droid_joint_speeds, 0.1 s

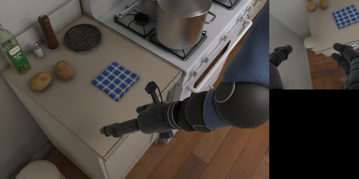R joints 129 -4 -110 113 -65 -13 -42, 706 248 1154, 64 14 -75, -24 -90 -37, 106, tips 0 -69 177, 15 60 178, -15 60 178. Torso joints 699. Camera 498 475 1768, 35 -44 -83, -78 -63 0

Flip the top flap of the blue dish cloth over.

[-0.27, 0.38, -0.14, -0.21, 0.30, 0.07, -0.35, 0.42, 0.000, 0.022, 0.000, 0.000, -0.036, 0.000, 0.000, -0.036, 0.000, 0.019]
